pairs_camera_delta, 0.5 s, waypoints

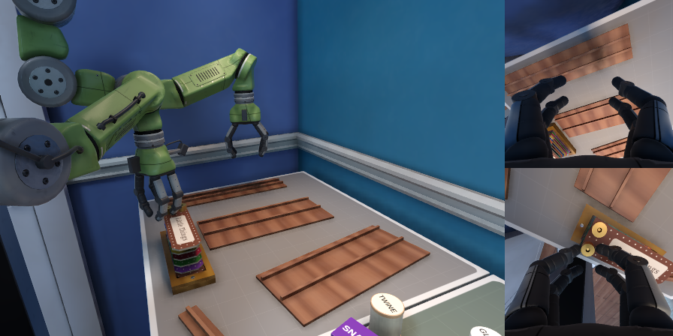R -205 94 689, 5 95 31, 77 16 -61, 21, tips 18 -18 147, 18 18 147, -18 18 146, -18 -18 146. L -15 -51 949, 6 95 31, 100 -5 -4, 67, tips 18 42 147, 18 -42 146, -18 -42 147, -18 42 147. Base. Camera 386, -5 -95 -31

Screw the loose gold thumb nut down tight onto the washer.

R: position x=+7 y=+0 z=-4 rotation rx=-1.5 ry=-25.4 rz=-8.5 grip=+1 thumb thumb_x=+0 thumb_y=+0 thumb_z=+0 index index_x=+0 index_y=+0 index_z=+0 middle middle_x=+0 middle_y=+1 middle_z=+0 ring ring_x=+0 ring_y=+0 ring_z=+0 | L: position x=+0 y=+0 z=+0 grip=+1 thumb thumb_x=+0 thumb_y=+0 thumb_z=+0 index index_x=+0 index_y=+0 index_z=+0 middle middle_x=+0 middle_y=+0 middle_z=+0 ring ring_x=+0 ring_y=+0 ring_z=-1 | base forward=+0 left=+0 turn_left=+0.0
